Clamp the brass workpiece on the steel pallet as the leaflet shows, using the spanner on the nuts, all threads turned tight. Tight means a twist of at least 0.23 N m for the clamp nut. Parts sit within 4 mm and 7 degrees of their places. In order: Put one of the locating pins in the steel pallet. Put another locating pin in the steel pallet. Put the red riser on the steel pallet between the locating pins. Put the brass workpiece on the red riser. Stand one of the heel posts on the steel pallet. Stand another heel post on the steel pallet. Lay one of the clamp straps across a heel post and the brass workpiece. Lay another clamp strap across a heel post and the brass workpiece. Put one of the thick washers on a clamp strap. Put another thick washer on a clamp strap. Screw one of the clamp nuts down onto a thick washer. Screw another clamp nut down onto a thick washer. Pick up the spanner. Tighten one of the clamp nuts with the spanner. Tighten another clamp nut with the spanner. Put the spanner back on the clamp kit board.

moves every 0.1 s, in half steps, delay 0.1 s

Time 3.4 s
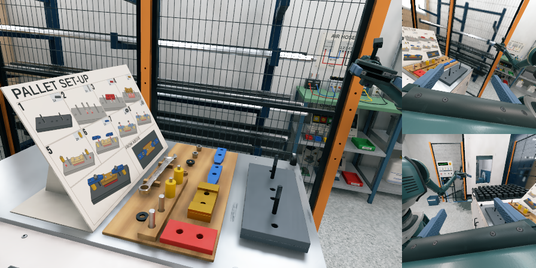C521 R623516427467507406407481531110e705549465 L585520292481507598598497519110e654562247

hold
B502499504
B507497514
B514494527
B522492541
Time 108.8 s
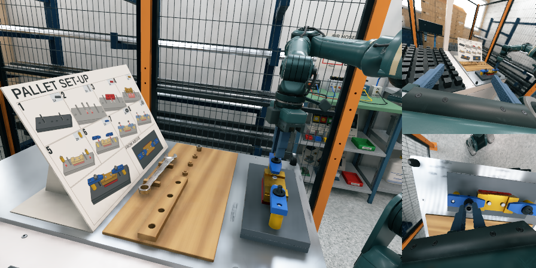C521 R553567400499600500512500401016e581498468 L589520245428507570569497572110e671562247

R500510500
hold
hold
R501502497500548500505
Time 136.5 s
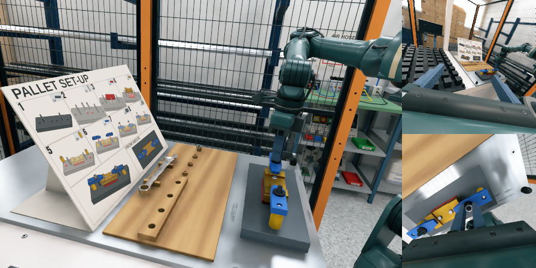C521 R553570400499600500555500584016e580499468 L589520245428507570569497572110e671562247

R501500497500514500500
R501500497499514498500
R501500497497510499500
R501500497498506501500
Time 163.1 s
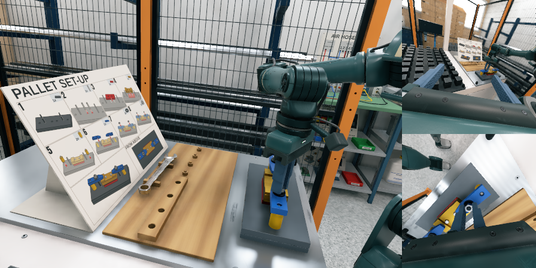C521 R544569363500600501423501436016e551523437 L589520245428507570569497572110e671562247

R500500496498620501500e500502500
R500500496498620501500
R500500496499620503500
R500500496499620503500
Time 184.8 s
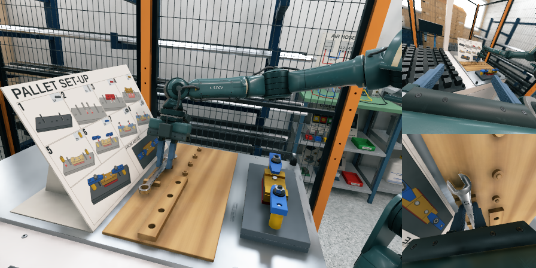C521 R478587408491595469597501476019e556529441 L589520245428507570569497572110e671562247

R512448485500492500500
R524444474500478500500
R527460472500450500500
R525482475499422498500
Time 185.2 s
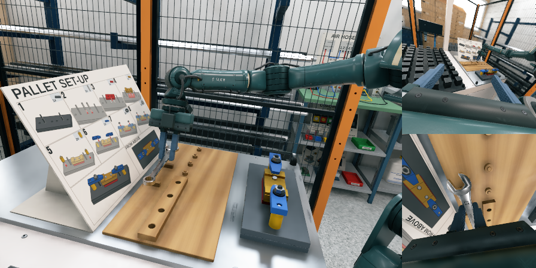C521 R481578405494595469598501483019e556526443 L589520245428507570569497572110e671562247

R525492475499408498500
R527492474500404500500
R529490475500402500500
R531490474500402500500
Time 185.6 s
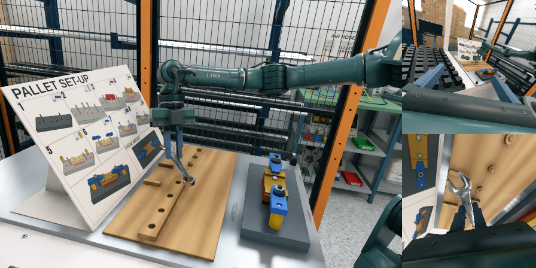C521 R487575399514595471590501544019e551525436 L589520245428507569569497572110e671562248

R533492473500402500500
R533494473500402500500
R532492471500402500500
R529492471500402500500
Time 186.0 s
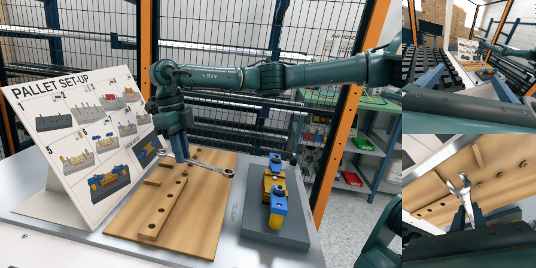C521 R493573394529595487538501593019e547523428 L589520245428507570569497572110e671562247

R529492471500404500500e489482486
R527492472500404500500e491474494
R527492472500404500500e491468496
R524494471499404498500e492472495
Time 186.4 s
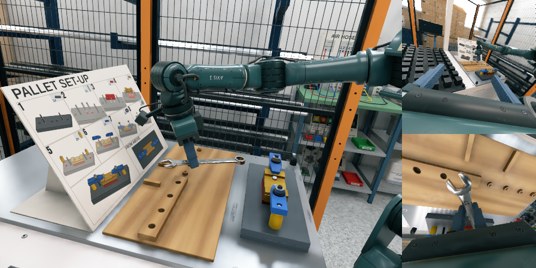C521 R500572388529595510467500594019e545520425 L589520245428507570569497572110e671562247

R524492471499404498500
R523492469499404498500
R522492468502404499500
R521494466502404499500
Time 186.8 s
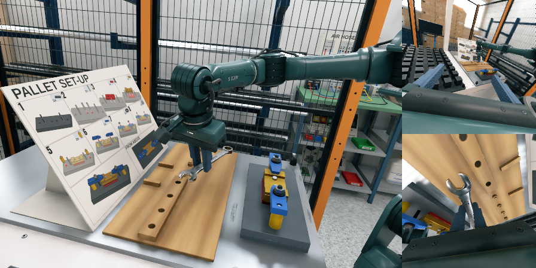C521 R505571381515595527413500549019e544516424 L589520245428507570569497572110e671562247

R520494464499404498500
R522492463499404498500
R522492463500404500500
R523492460502402499500
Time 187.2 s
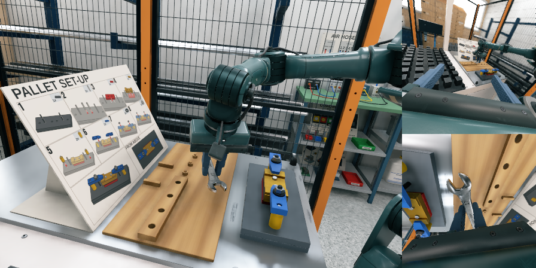C521 R509569374494595530402500480019e544515425 L589520245428507570569497572110e671562247

R521494461501404497500
R521494461501404497500
R519494462500404500500
R520494464500404500500
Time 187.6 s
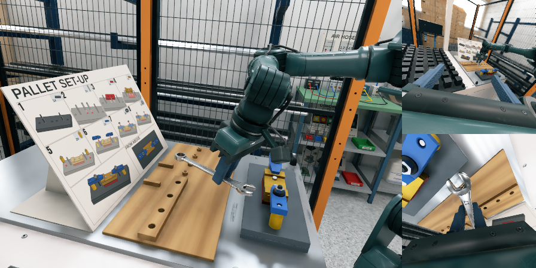C521 R514568365476595519440501420019e545513428 L589520245428507570569497572110e671562247

R518496468500406500500
R517498471501412497500
R518498472502432499500
R519500474500452500500
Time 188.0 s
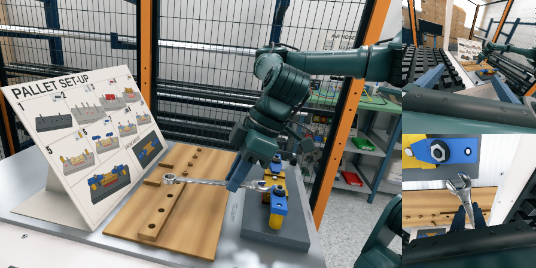C521 R518567358469595499505500400019e547512433 L589520245428507570569497572110e671562247

R519506477500474500500
R517514485
R513514494500498500500
R510508501
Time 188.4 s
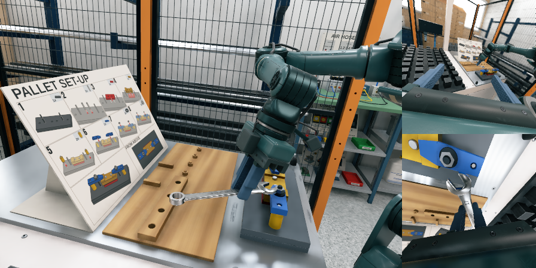C521 R522568354470595492528501404019e547513432 L589520245428507570569497572110e671562247

R505504504
R501502502
R500500500
hold
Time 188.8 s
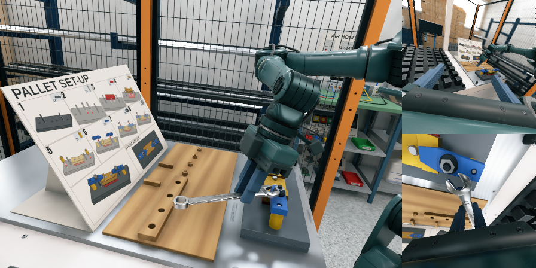C521 R523570354470595492528501404019e547513433 L589520245428507570569497572110e671562247

hold
R504500502
R508502505
R509502506500502500500
R509500506
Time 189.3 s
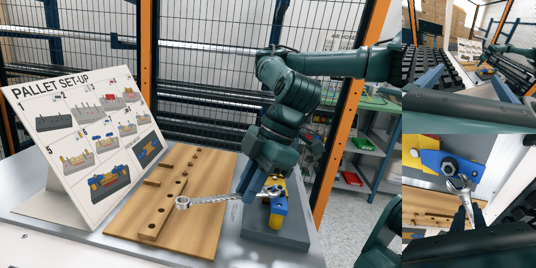C521 R524570354470595492528501404019e548513433 L589520245428507570569497572110e671562247

R509500506
R510500505
R510500505
R510500505
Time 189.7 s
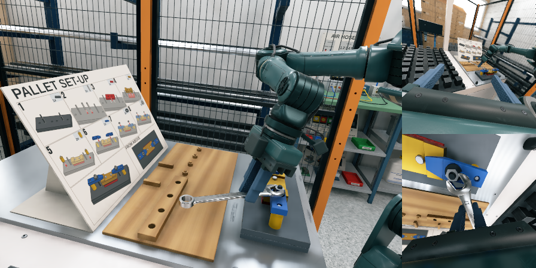C521 R526570356470595492527501404019e548513435 L589520245428507570569497572110e671562247

R510500505
R510500505
R509500504
R507500503
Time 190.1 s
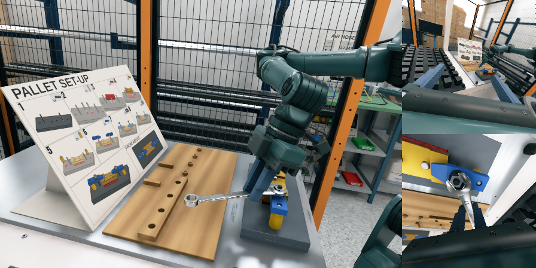C521 R528571357470595492527501404019e549513436 L589520245428507570569497572110e671562247

hold
R503498501
hold
hold
R499498503500508500500
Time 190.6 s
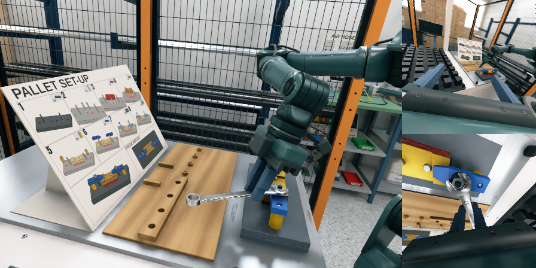C521 R529571357470595492527501404019e549513437 L589520245428507570569497572110e671562247

R498498508500516500500
R497498511498524501500
R498498515498528501500
R499500517500532500500
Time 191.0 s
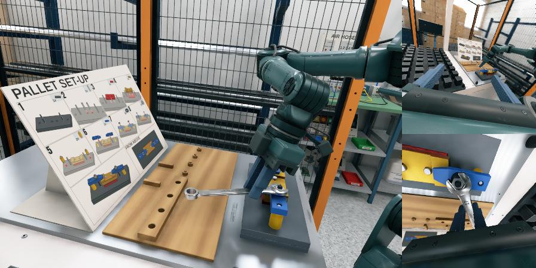C521 R528570359469595496515501401019e549514437 L589520245428507570569497572110e671562247

R500500519499534498500
R501500521499538498500
R504500521500538500500
R504498521500540500500
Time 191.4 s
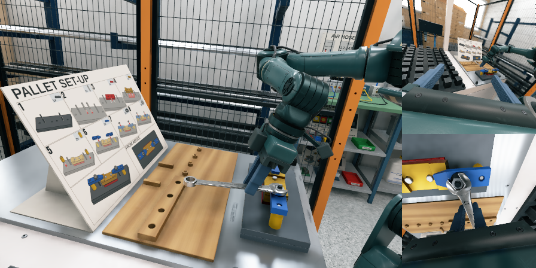C521 R528571364469595504488501401019e549514436 L589520245428507570569497572110e671562247

R506500522500540500500
R508500521499538498500
R509500518499536498500
R509500518499534498500
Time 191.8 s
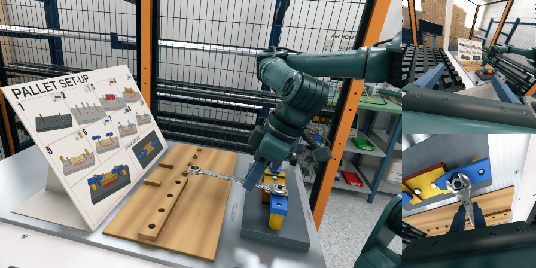C521 R529571368471595512463500407019e549515436 L589520245428507570569496572110e671562247

R510500517499534498500
R509500515499530498500
R510500513499524498500
R507500507499516498500
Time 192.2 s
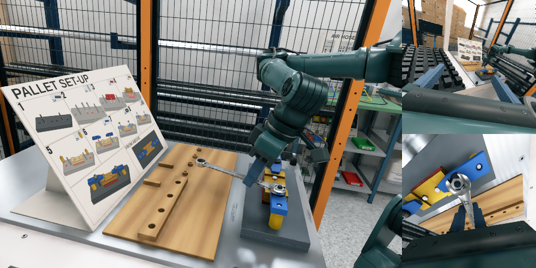C521 R530570370473595516448500415019e549515436 L589520245428507570569497572110e671562247

hold
hold
R504502502501504497500
R502502499501496497500
R500502496501490497500
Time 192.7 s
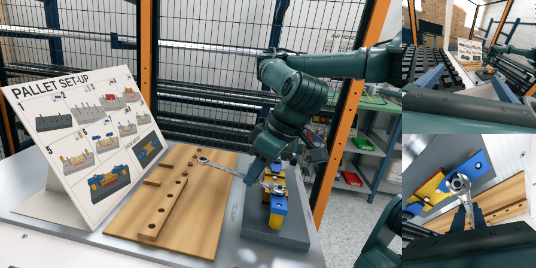C521 R530570371474595517445500416019e549515436 L589520245428507570569497572110e671562247

R497500495500490500500
R495498499
R491498501
R488498503
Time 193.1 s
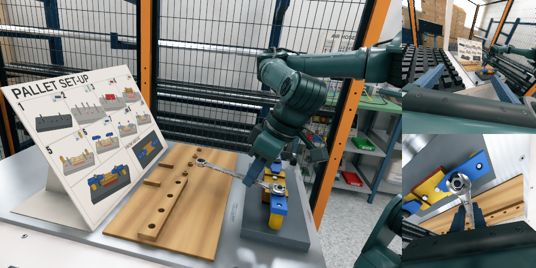C521 R529570370474595515449500414019e550515437 L589520245428507570569497572110e671562247

R490498504
R490498504
R490498504
R490498504
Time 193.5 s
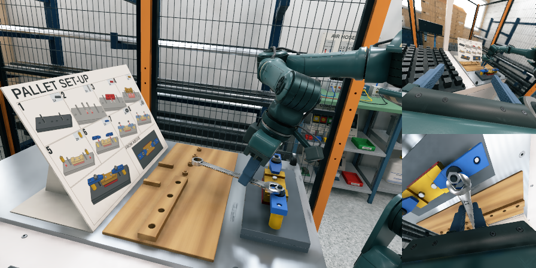C521 R527570371474595515449500414019e550515437 L589520245428507570569497572110e671562247

R490498504
R490498504
R492498502
R494498501
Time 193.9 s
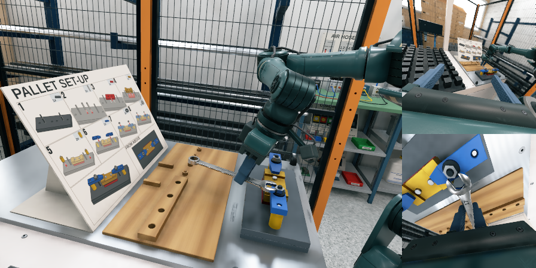C521 R525570372474595515449500414019e550515437 L589520245428507570569497572110e671562247

R496498500
hold
hold
hold
R500484500
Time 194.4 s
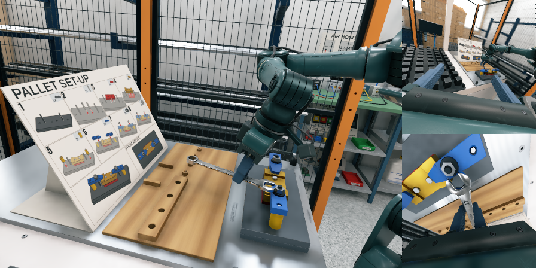C521 R524570372474595515449500414019e550515438 L589520245428507570569497572110e671562247

R500470504502498499500
R505468527502486499500
R512476554502472499500
R517492581499454498500
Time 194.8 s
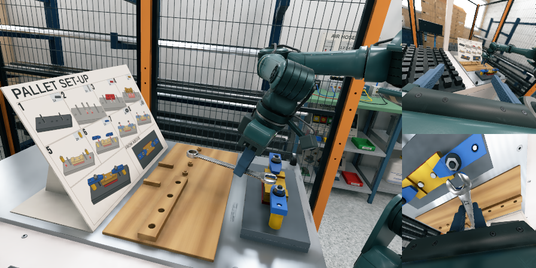C521 R524565374473595515453501412019e551513440 L589520244428507570569496572110e671562247

R519506596501440497500
R517512586502446499500
R512512563502462499500
R509516537502480499500
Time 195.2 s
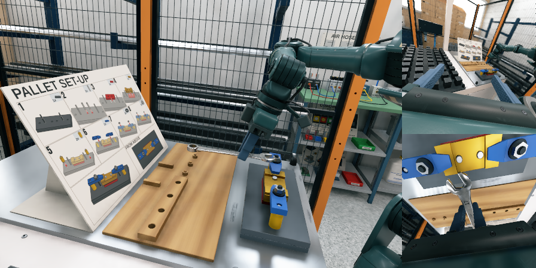C521 R528565392470595504488501401019e568507460 L589520245428507570570497572110e671562248

R508520521
R508516509
R509510504
hold
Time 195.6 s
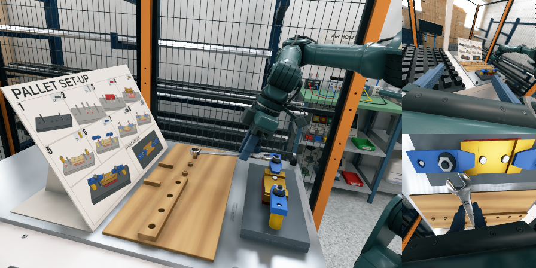C521 R530569398470595502497502400019e574505465 L589520245428507570569497572110e671562247

hold
hold
R501500502498498501500
R504502502497498502500
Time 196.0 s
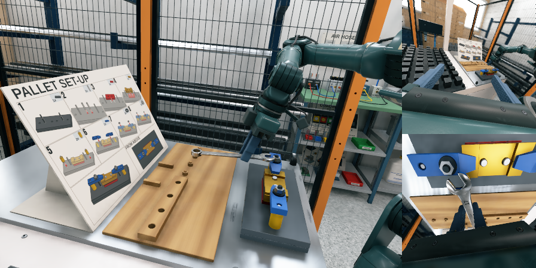C521 R530570398470595502497501400019e575505465 L589520245428507570569497572110e671562247

R508502502497498502500
R510500501
R511500503
R511500503
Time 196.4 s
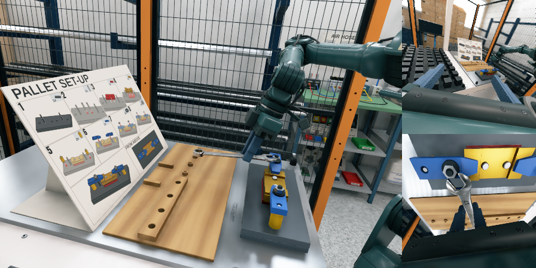C521 R532570398469595500498499400019e577504466 L589520245428507570569497572110e671562247

R512500504
R511500503
R511500503
R511500503
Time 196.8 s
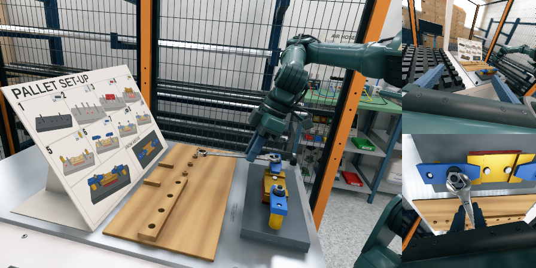C521 R534570399469595500498500400019e578504467 L589520245428507570569497572110e671562247

R508500502
R508500502
R505500501
hold
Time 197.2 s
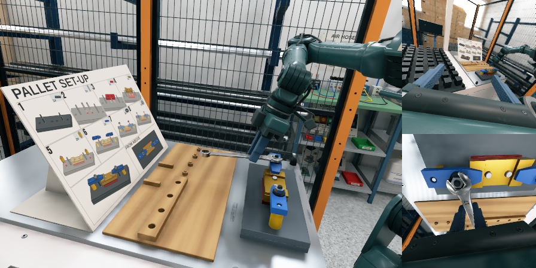C521 R536570399469595500498500400019e579503468 L589520245428507570569497572110e671562247

hold
R500498504500508500500
R501498509500516500500
R503500512500522500500
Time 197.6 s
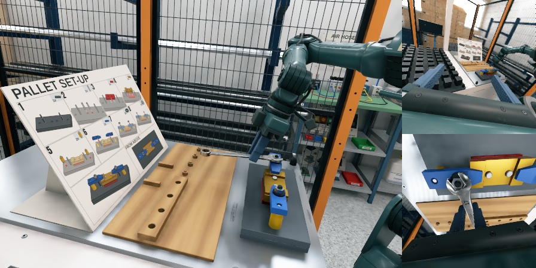C521 R536570400469595502493499400019e580503468 L589520245428507570569497572110e671562247

R502500515500528500500
R503500517500532500500
R504500518500534500500
R507500519500536500500
